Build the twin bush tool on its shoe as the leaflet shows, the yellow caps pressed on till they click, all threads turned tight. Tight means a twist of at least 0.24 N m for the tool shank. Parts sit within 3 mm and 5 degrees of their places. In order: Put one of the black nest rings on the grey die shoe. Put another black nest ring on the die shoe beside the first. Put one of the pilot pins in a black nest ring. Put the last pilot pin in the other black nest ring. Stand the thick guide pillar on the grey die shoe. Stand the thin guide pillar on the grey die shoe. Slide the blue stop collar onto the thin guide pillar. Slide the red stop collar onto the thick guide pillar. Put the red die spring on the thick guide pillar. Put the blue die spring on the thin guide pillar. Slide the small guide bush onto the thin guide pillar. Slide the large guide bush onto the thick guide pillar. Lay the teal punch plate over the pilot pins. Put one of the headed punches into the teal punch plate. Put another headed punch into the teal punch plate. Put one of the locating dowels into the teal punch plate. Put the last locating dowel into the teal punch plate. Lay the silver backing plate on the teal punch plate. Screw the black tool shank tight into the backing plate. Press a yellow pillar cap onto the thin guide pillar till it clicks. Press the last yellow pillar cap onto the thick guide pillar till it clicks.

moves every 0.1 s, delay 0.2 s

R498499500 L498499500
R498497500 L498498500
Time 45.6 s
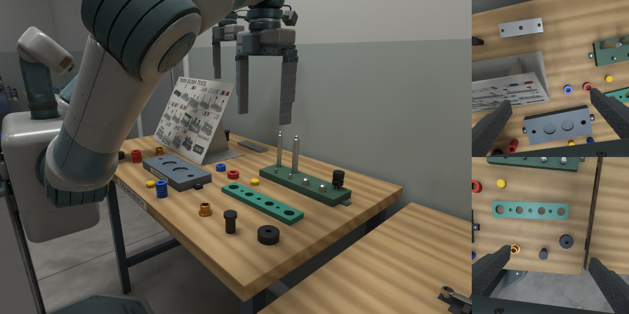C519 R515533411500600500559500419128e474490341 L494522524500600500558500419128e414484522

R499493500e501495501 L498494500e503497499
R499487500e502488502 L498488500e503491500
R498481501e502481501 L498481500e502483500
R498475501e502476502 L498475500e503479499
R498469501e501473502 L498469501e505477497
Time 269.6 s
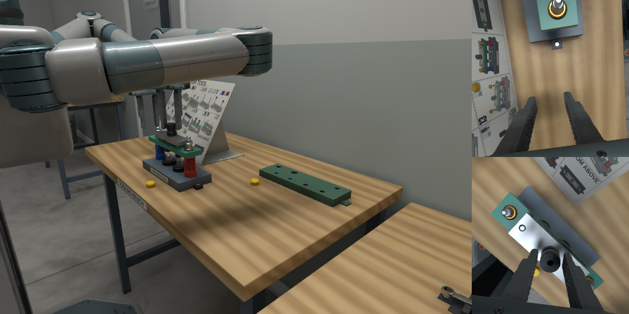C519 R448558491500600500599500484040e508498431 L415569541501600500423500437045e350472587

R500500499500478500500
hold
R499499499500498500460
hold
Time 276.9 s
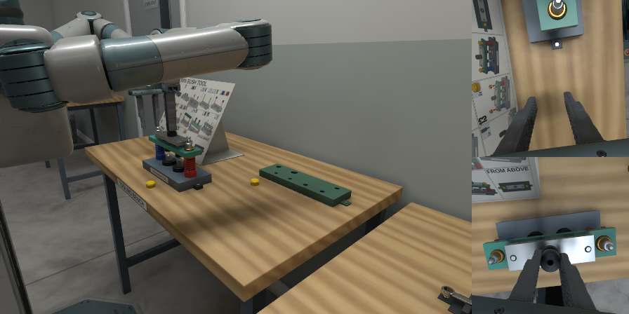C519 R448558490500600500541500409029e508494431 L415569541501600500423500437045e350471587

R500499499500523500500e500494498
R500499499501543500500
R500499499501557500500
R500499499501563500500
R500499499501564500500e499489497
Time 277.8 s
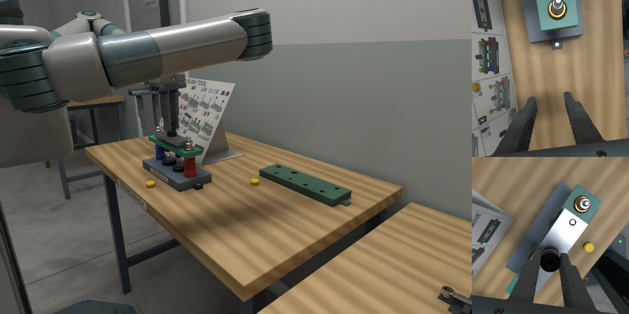C519 R448558490500600500449500414029e507489430 L415569541501600500423500437045e350471587

R500499499500564499500
R500499499500564499500
R500499499500564499500
R500499499500564499500e496485499
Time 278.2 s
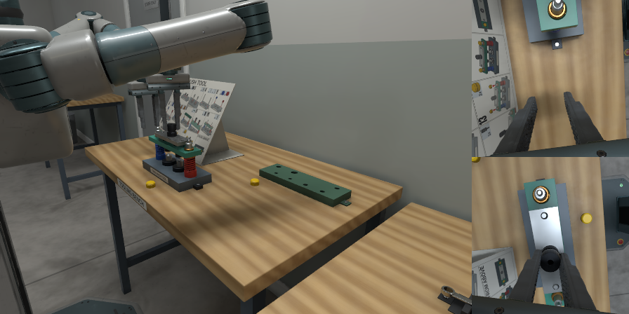C519 R448559490500600500404499471029e506484430 L415569541501600500423500437045e350472587

R500499499500564499500
R500499499500564499500
R500499499500562499500
R500499499500557499500e495485500
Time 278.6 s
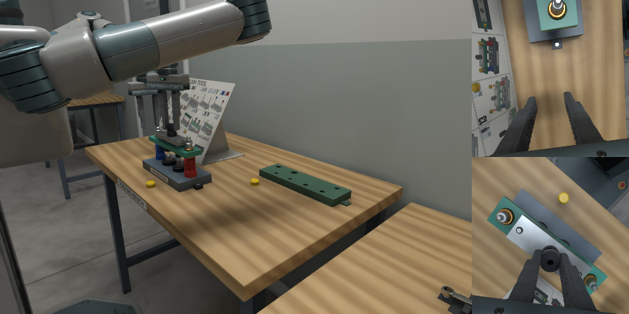C519 R448559490499600500410500544029e505480429 L415569541501600500423500437045e350472587

R500499499500549499500
R500499499500539499500
R500499499500530500500
R500499499500521500500
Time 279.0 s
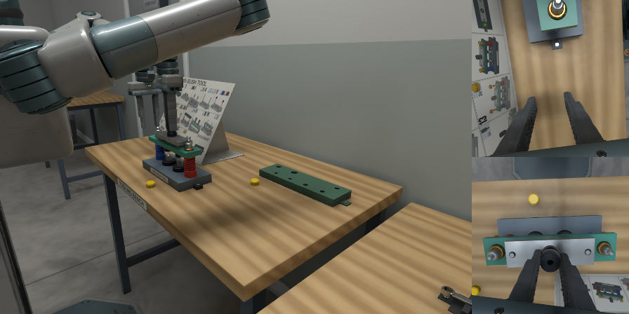C519 R448559490500600500458500591029e504475429 L415569541501600500423500437045e350472587

R500499499500515500500
hold
hold
hold
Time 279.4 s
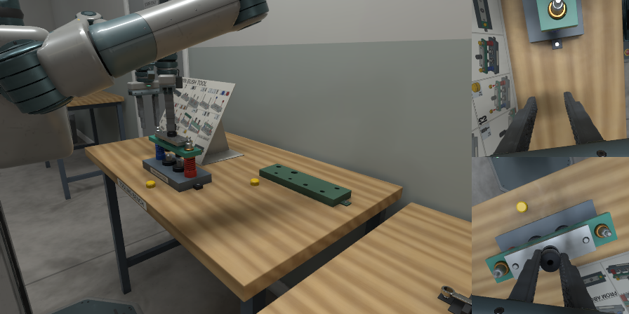C519 R448559490500600500485500599029e503473429 L415569541501600500423500437045e350472587

R500499499500502500514
hold
hold
hold
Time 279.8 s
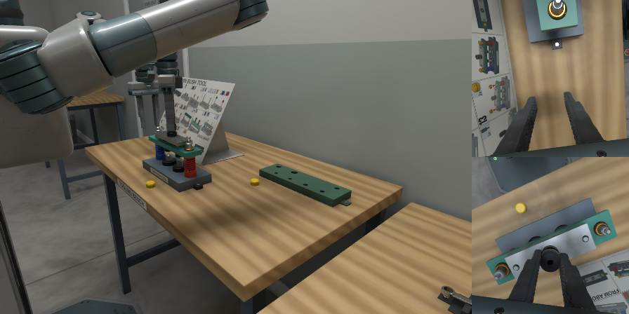C519 R448559490500600500487500599041e503473429 L415569541501600500423500437045e350472587

hold
R500493498
R500484498
R503470497500497500500
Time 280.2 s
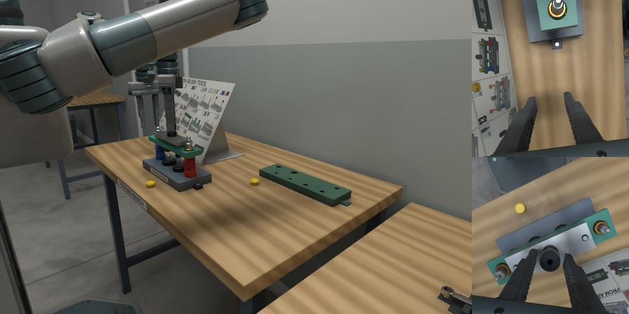C519 R448559491500600500489500599043e503473429 L415569541501600500423500437045e350472587

R508460496500492500500
R519465493500482500500 L501497492
R531483489500472500503e512506473 L504493482
R540504485500464500500 L508486466
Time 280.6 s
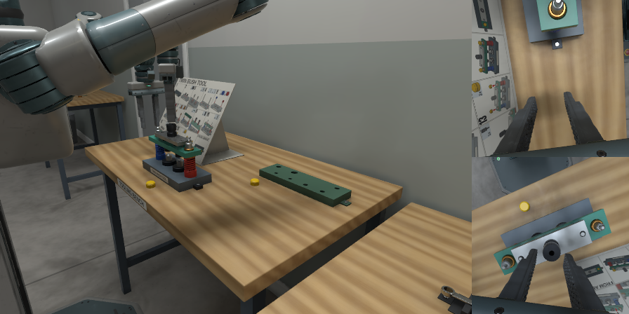C519 R449549490500600500484500599043e502469426 L415569541501600500423500437045e350472587

R545516484500460500500 L512479451
R545524484500459500500 L514475441e550470475
R545528485500459499500 L514473436e553466469
R544531485500459499500 L514477434e556468465
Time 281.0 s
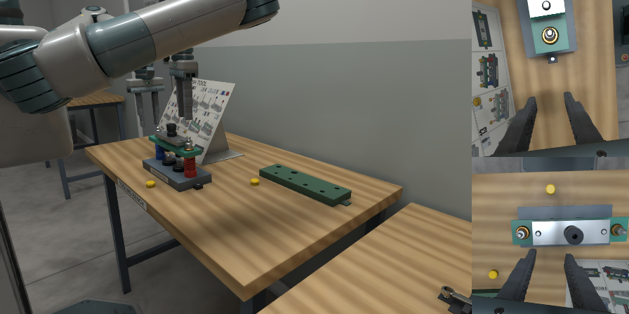C519 R462549486499600500446500584046e507473416 L418564530501600500423501437045e357467584

R544533484500459499500 L514482432e558473461
R544533485500459500500 L515491431e562479458
R545534485501459500500 L516500431e564485454
R545533485501459500500 L515512433
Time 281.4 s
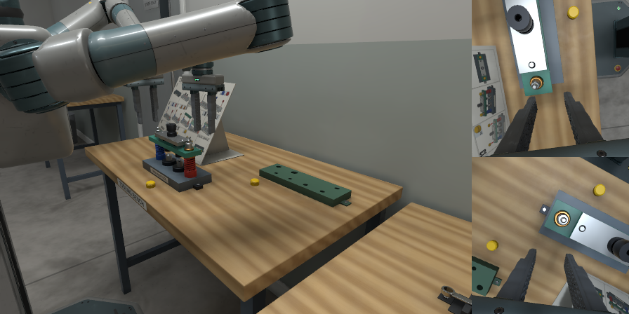C519 R478560481500600500413500550046e513485406 L423557508501600501423501437045e376456572

R544534485501459499500 L513525438
R544533485500459499500 L512538445
R544533486500458499500e503522479 L510548453e562526458
R544533487500458499500e502520481 L509555459e558533459
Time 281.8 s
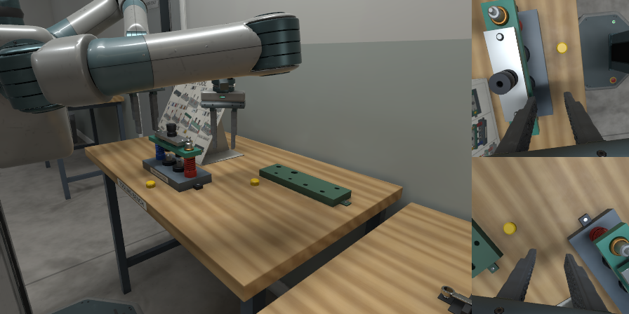C519 R493572476499600500400499504046e516495396 L429561486500600501423501437045e398451556

R544533486500459499500e501518483 L508557461
R539530488500463499500 L506552465
R532524489500469499500 L505541472
R521515494500479499500 L503526482
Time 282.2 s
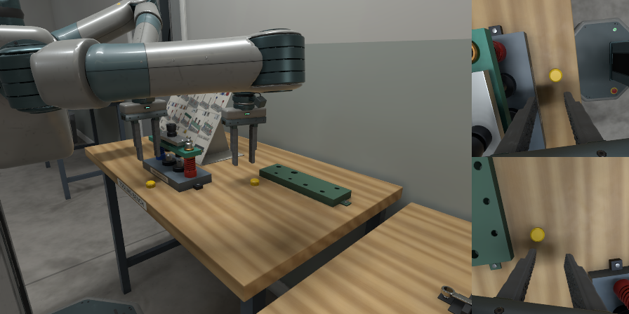C519 R508584471500600500410500457046e517503388 L432580472500600500423500437045e419461541

R510507497500489499500 L501513491
hold
hold
hold
